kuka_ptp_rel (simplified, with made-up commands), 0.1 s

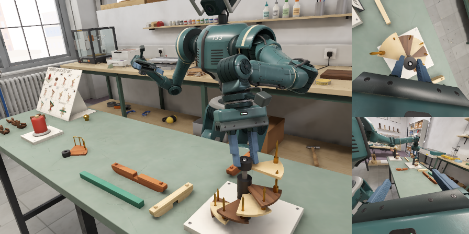R joints -2 33 25 129 -60 83 -67, 324 -194 275, 17 98 -7, 92 -13 36, 110. L joints 67 61 -48 69 -127 96 63, 530 570 182, 16 31 -94, 91 -42 1, 32. Torso joints 460. Base. Camera 943 924 498, -52 -78 -35, -81 58 -8

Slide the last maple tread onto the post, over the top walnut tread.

R: PTP_REL {A1 -0.04, A2 -0.01, A3 0.06, A4 -0.01, A5 0.04, A6 0.03, A7 -0.03}
L: PTP_REL {A1 -0.85, A2 0.04, A3 -0.11, A4 0.06, A5 0.05, A6 -0.87, A7 0.34}
L: GRIP(20.9)
